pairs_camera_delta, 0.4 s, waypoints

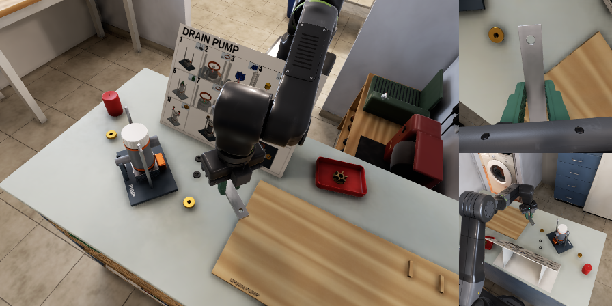R -1 71 569, -8 59 80, 90 -31 32, 23. Base. Camera 646, 9 -59 -80

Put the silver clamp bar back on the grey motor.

position x=-110 y=-95 z=-26 rotation rx=+0.1 ry=-0.1 rz=+0.1 grip=-10 | base forward=+0 left=+0 turn_left=+0.0
